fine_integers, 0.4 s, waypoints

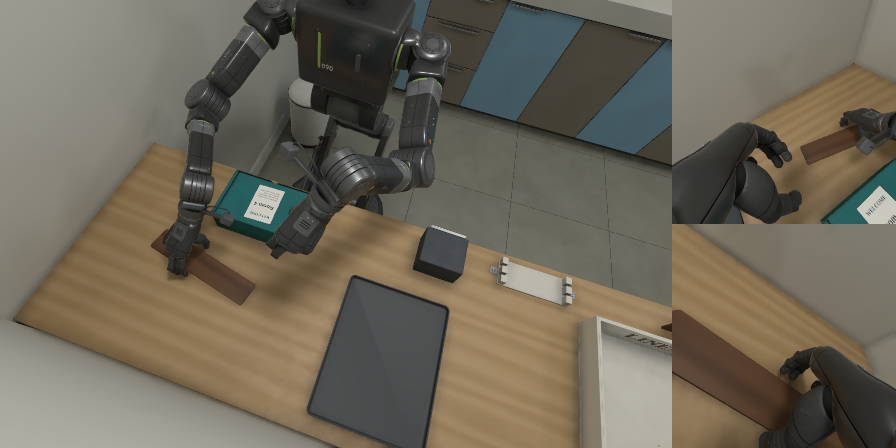R 679 -160 873, 0 0 -100, 99 -14 0, 76, tips 15 2 125, 24 93 126, 6 93 125, -10 40 66, -21 39 60. L 615 94 1117, -22 -38 -90, -97 14 17, 36, tips 15 -21 125, 23 -73 125, 6 -72 125, -10 -40 66, -21 -39 60. Base. Camera 901 289 1772, -47 -14 -87, -39 92 7
67926,-15971,87341,23711,20604,41,7579,1519,218,12455,2374,9304,12584,605,9288,12539,-973,4007,6599,-2138,3900,5973,61489,9415,111729,18133,-20109,1950,3622,1469,-2123,12463,2327,-7258,12531,640,-7232,12497,-988,-3982,6584,-2132,-3930,5962,0,0,0

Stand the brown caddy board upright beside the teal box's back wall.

67886,-15971,86140,23714,20600,46,7856,1522,-3,12407,2375,9231,12611,598,9367,12538,-975,4012,6661,-2167,3887,5929,61499,9429,111721,18129,-20106,1953,3590,1481,-2103,12464,2324,-7261,12529,636,-7162,12494,-992,-3976,6575,-2112,-3931,5975,-2,0,0
